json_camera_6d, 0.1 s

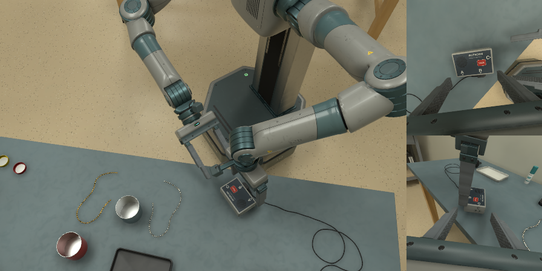R 50 99 1123, 50 87 6, -83 50 -24, 82. L 133 151 1081, 13 51 85, -54 -69 49, 113. Camera 1089, -2 -47 -88
{"right": {"position": [0.050, 0.099, 1.123], "rotation": [0.238, -0.070, -0.969, -0.835, 0.495, -0.241], "gripper": 0.082}, "left": {"position": [0.133, 0.151, 1.081], "rotation": [-0.833, 0.523, -0.183, -0.539, -0.687, 0.488], "gripper": 0.113}}

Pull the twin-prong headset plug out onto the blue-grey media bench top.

{"right": {"position": [0.051, 0.099, 1.123], "rotation": [0.238, -0.069, -0.969, -0.835, 0.495, -0.241], "gripper": 0.082}, "left": {"position": [0.146, 0.146, 1.088], "rotation": [-0.829, 0.535, -0.160, -0.534, -0.675, 0.509], "gripper": 0.113}}
